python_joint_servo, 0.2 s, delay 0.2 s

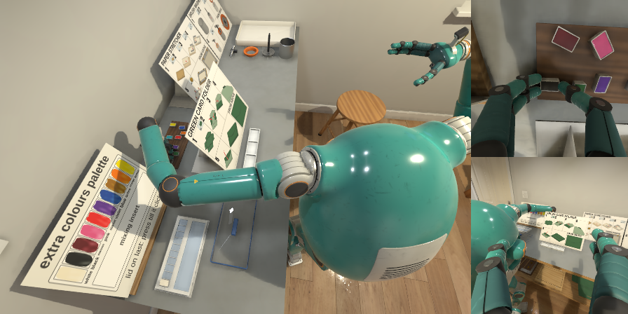R joints 36 57 39 129 140 -77 64, 293 -198 388, 3 99 -11, 99 -1 12, 126, tips 0 -75 146, 12 74 147, -12 74 147. L joints 7 86 12 76 87 -88 146, 358 654 24, -2 -1 -100, 93 -37 -1, 26, tips 0 22 145, 12 -20 146, -12 -20 146. Torso joints 431. Base. Camera -211 409 847, 54 -5 -84, -19 -98 -7
right.servo_j([0.633, 0.987, 0.683, 2.257, 2.435, -1.339, 1.110])
right.gripper.move(0.126)
right.move_thumb(0.000, -0.075, 0.146)
right.move_index(0.012, 0.074, 0.147)
right.move_middle(-0.012, 0.074, 0.147)
left.servo_j([0.114, 1.502, 0.202, 1.333, 1.514, -1.536, 2.541])
left.gripper.move(0.026)
left.move_thumb(0.000, 0.022, 0.145)
left.move_index(0.012, -0.020, 0.146)
left.move_middle(-0.012, -0.020, 0.146)
torso.move(0.431)
base.move(0.000, 0.000, 0.000)

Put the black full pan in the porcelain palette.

left.servo_j([0.099, 1.510, 0.221, 1.344, 1.521, -1.543, 2.548])
left.gripper.move(0.011)
left.move_thumb(0.000, 0.015, 0.142)
left.move_index(0.012, -0.015, 0.145)
left.move_middle(-0.012, -0.015, 0.145)
